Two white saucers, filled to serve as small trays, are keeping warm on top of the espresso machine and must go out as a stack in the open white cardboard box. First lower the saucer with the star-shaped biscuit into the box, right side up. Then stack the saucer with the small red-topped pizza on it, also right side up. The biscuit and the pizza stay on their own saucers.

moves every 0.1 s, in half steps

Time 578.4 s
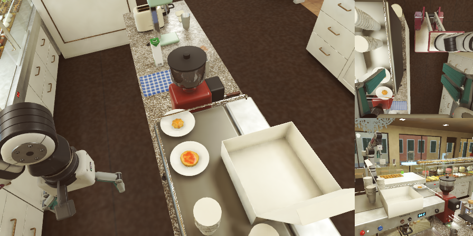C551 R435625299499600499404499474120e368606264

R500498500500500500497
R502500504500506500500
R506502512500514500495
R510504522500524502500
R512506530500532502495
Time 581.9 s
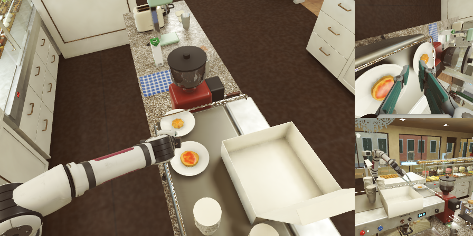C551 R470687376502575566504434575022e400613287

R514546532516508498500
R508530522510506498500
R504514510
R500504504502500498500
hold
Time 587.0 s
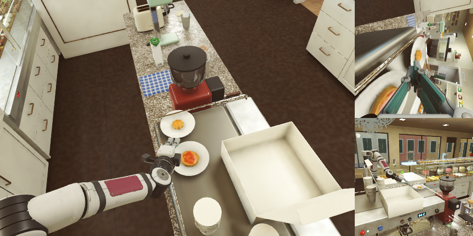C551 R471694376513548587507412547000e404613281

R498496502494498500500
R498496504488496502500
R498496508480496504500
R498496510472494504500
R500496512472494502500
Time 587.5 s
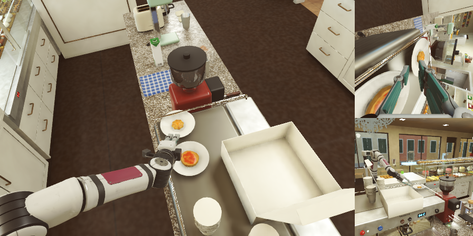C551 R471693378509560579507420560022e404613283

R502500512476496502500
R502508518482498502500
R500518522490498500500
R500524526
R502524526
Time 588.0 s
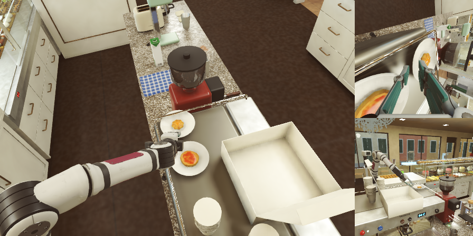C551 R472697383506571571506429570022e406616289

R500520524500500500500
R500514522
R500506518
R498504514500500500478
R498504510
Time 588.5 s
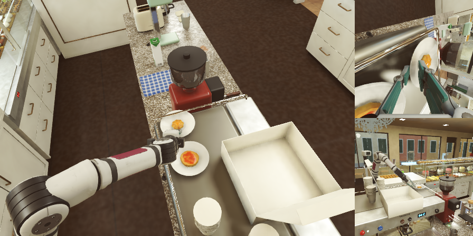C551 R472701388506571570506429571020e409618293

hold
hold
hold
hold
R498496498506500500500
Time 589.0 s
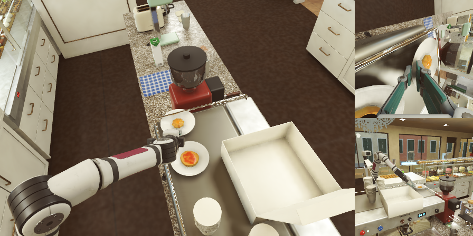C551 R472701389506570571506429570009e410618293

R498492500514500498500
R500488500520500498500
R500486500522500498500
R500488498524500498500
R500490494522500498500
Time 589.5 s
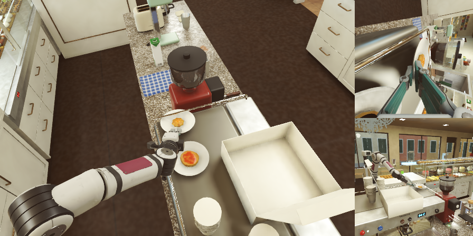C551 R472698390508555583505416554003e413618287

R500490484514502498500
R500492474508504500500
R498490464506504500500
R498490458504506500500
R498490460
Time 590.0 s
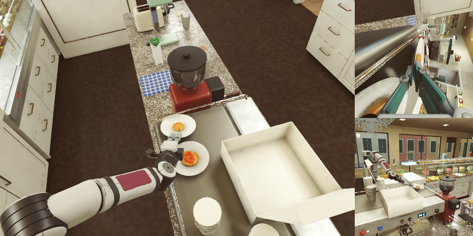C551 R472697382511548587506412547003e411616282

R500492468500504500500
R500494480
hold
R500496498
hold
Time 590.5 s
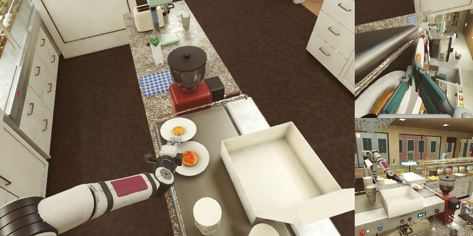C551 R472696378513548587507412547003e408615280

hold
hold
R500486500504500498500
R502476502508500498500e500498490
R512460504510504500500e500498490
R524446508512508502500
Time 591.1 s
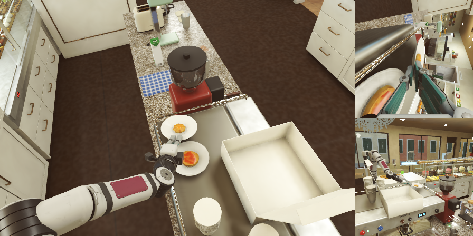C551 R474692378514544589507410544003e408614279

R540434516514512504500
R558426521516516502500
R572428523514520502500
R578432523512522500500
R586434525510526500500
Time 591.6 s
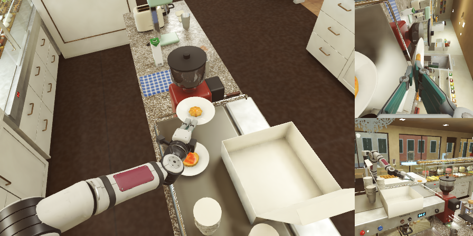C551 R491674384527535590515406532003e410615281

R588438523508528500500
R590444521506528500500
R592448519504528498500
R584456515502526498500
R576464509500526498500
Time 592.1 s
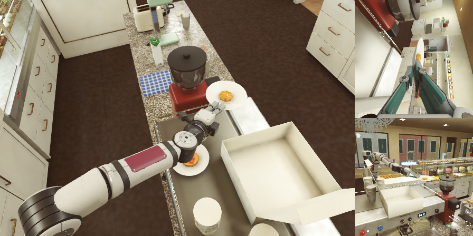C551 R516661390549532581523406524003e417620288

R568470507500524498500
R560474505500522498500
R558478501500522498500
R556480499500522500500
R558484497500524500500
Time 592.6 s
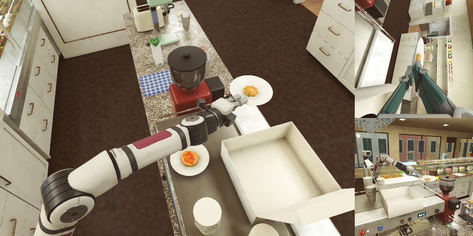C551 R534656390565534568528406520003e419626302

R556484495502526500500
R556486491502526500500
R556486487502528500500
R554490483502530500500
R548492480502530500500
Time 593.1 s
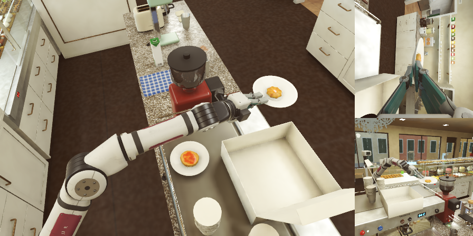C551 R549654388579535550533407512003e421639320

R546496472502532498500
R542500466502534498500
R536506460502536498500
R530510456500536496500
R520516450500536494500
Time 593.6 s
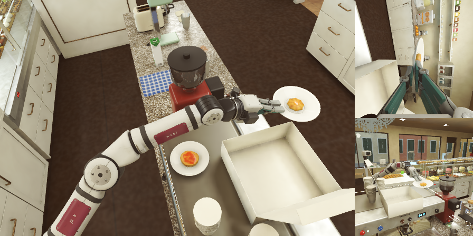C551 R560655378591534522535406500003e426654330

R511520446502536494500
R505522440502538496500
R497526436500538496500
R489530432498538496500
R481532432498536496500
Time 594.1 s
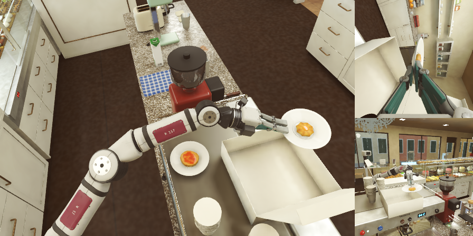C551 R561663363595531490529405489003e423664339

R475534430498536498500
R471536432498536498500
R471532440496532498500
R476526452494526500500
R482516464492518504500
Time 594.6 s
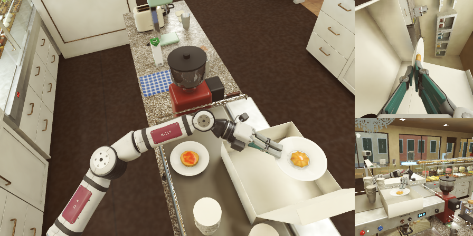C551 R554671348588528462524404484003e418674347

R488506478490510504500
R492502488
R496500494498502502500
hold
R498496496498500498500
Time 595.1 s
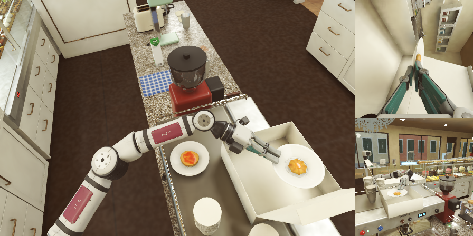C551 R553673345585529457526404486003e419675347

hold
hold
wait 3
R498494498
hold
hold
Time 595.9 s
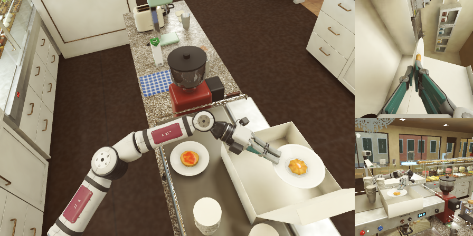C551 R553673345586528457525404487003e418675347

hold
R498502496500500502500
R502510494502500504500
R508522492506500508500
R512534490508500514500
R512546488508500518500
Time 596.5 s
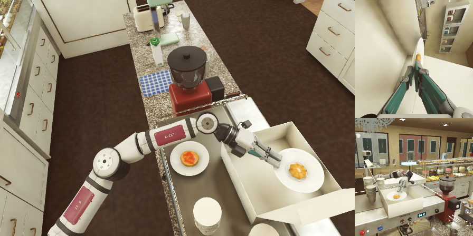C551 R555679343583536458532407483003e421674345

R510552490508500520500
R506546494508500516500
R504538496508500514500
R502528498506500512500
R502520496506500510500
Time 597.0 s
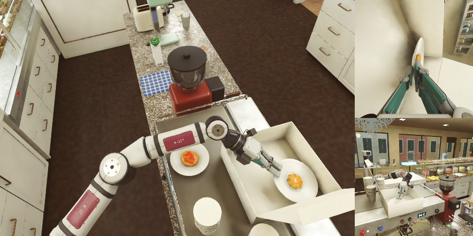C551 R557691342576552461546415477003e428674340

R498516498506500512500
R494512500506498512500
R494512500508500514500
R494512502508500516500
R494512500508500516500
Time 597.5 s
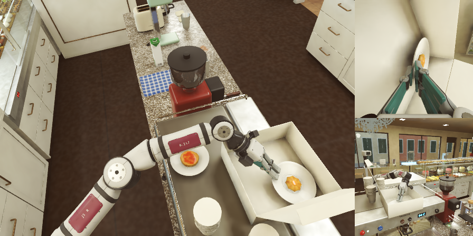C551 R557696342569563464556422472004e432672335

R494518500510500518510
R494516500508500516509
R496510498506498514500
R496502500504498508500
R496498498
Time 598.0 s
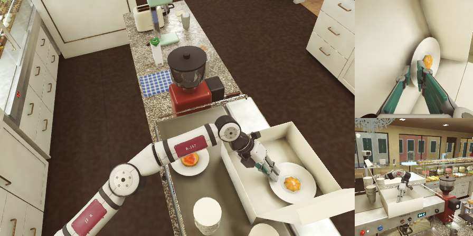C551 R556699342562572469565431468015e438671330

hold
hold
hold
hold
R494494502502500504500
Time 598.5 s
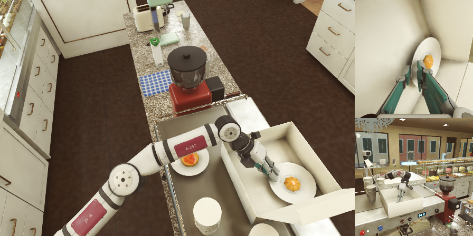C551 R556699343561573469565431468015e438671330

R488488504504500508500
R482476504504500506500
R474466508504500504500
R464454514
R458444518500500502503
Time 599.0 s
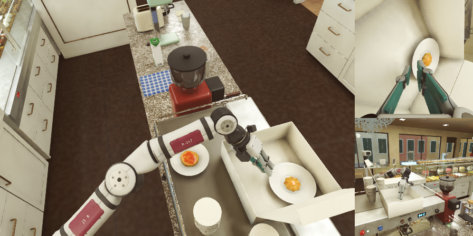C551 R549691346558576471568435466015e436667329

R444432525498500498500
R434426525496502492505
R424426531494502490500e422468545
R422432531494502492500e426476539
R414444535496506494500
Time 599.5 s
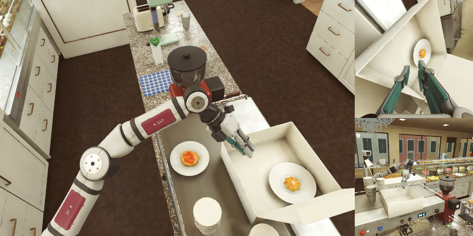C551 R531673354562571468563430467020e419657338

R408460537498510496500
R402478543498512498500
R400492543498514500500
R396502543498516500500
R400506541500516502500
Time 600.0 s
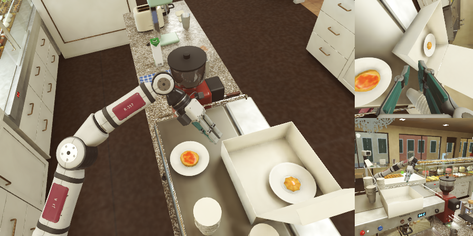C551 R504670366560570460558428461020e399655347

R400512541500516502500
R402522541500516502500
R410534539500514502500
R422540533500514502500
R430550529500512502500
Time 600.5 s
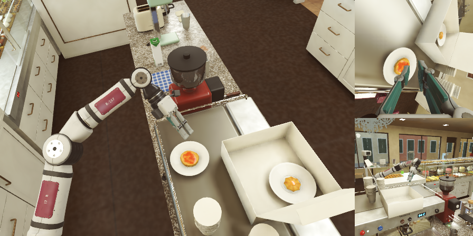C551 R481678376553570453553429453020e383659353

R436556527500510502500e456538524
R442556525500510502500e460538522
R450550522500508500500e468530516
R464534514500506500500e478520508
R478518506
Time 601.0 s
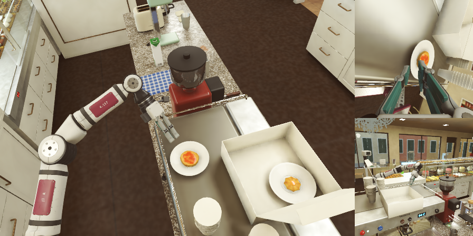C551 R468691382550570450549429450020e373668357

R488510504500502502500
hold
R500498498
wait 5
R500498498
hold
R500498498
hold
hold
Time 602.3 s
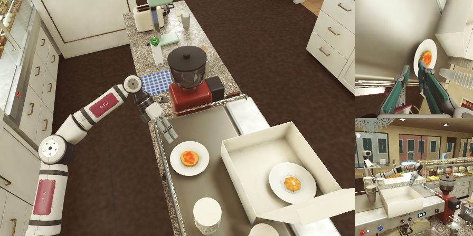C551 R467692383549571449549429449020e372668358

R502500494500500500503
R506504488
R510510484
R514514480
R516520480
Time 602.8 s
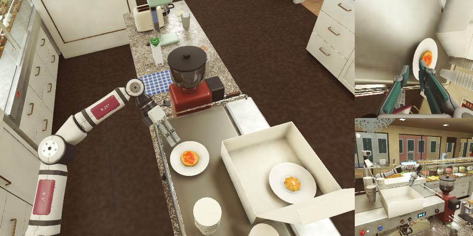C551 R469695380549571449549429449023e371669358

R518522482
R514516484
R512508484
R510502488
R508500490
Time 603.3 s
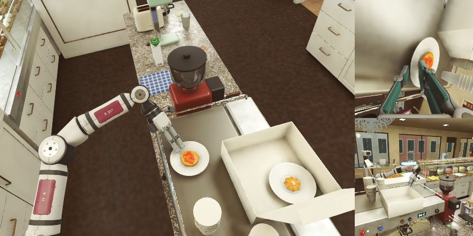C551 R473699376549571449550429449023e371670358

hold
R502500496
R502500498500500500477
hold
R500498498
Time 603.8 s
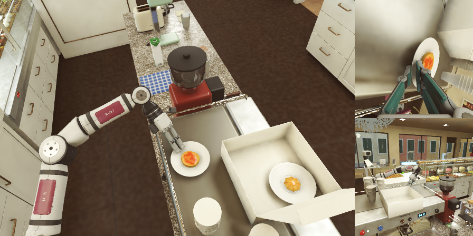C551 R474699375549571449550429449008e372670358

R498498498
hold
hold
R498494498496500496500
R498490498490500490500
